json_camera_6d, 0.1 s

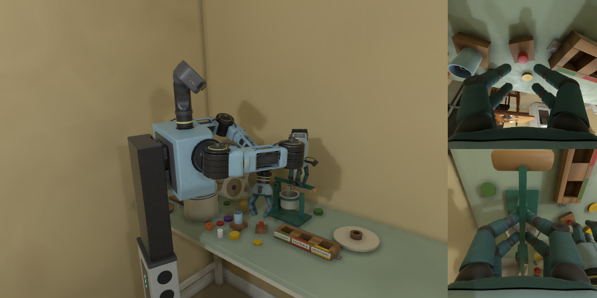R 340 156 1484, 5 96 28, -69 24 -68, 3, tips 18 -9 130, 19 10 130, -19 9 131, -19 -9 131. L 161 283 1432, -9 100 -3, 91 7 -40, 34, tips 19 25 131, 19 -25 131, -19 -25 130, -19 25 131. Base. Camera 778, -5 -96 -29
{"right": {"position": [0.340, 0.156, 1.484], "rotation": [0.721, 0.163, -0.673, -0.691, 0.239, -0.682], "gripper": 0.003, "thumb": [0.018, -0.009, 0.130], "index": [0.019, 0.010, 0.130], "middle": [-0.019, 0.009, 0.131], "ring": [-0.019, -0.009, 0.131]}, "left": {"position": [0.161, 0.283, 1.432], "rotation": [0.395, 0.063, 0.916, 0.914, 0.068, -0.399], "gripper": 0.034, "thumb": [0.019, 0.025, 0.131], "index": [0.019, -0.025, 0.131], "middle": [-0.019, -0.025, 0.130], "ring": [-0.019, 0.025, 0.131]}, "base": [0.000, 0.000, 0.000]}

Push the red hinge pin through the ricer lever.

{"right": {"position": [0.341, 0.160, 1.485], "rotation": [0.721, 0.163, -0.673, -0.691, 0.239, -0.682], "gripper": 0.000, "thumb": [0.018, 0.009, 0.121], "index": [0.019, -0.020, 0.111], "middle": [-0.019, -0.022, 0.110], "ring": [-0.019, 0.020, 0.111]}, "left": {"position": [0.161, 0.305, 1.433], "rotation": [0.394, 0.063, 0.917, 0.915, 0.072, -0.398], "gripper": 0.027, "thumb": [0.019, 0.023, 0.131], "index": [0.019, -0.022, 0.130], "middle": [-0.019, -0.022, 0.130], "ring": [-0.019, 0.022, 0.130]}, "base": [0.000, 0.000, 0.000]}
